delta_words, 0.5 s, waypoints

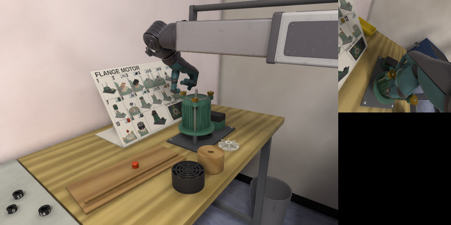R 48 196 779, 0 100 0, 83 0 56, 16, tips 17 22 105, 17 73 105, 7 33 76, -8 29 71, -17 30 63. Base. Camera 1194, -1 33 94, 100 4 0

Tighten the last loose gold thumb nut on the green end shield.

R right 38 up 23 near 4 ccw 10 close 1t501502499i500499501m499503511r500502505l500501507 B500500500
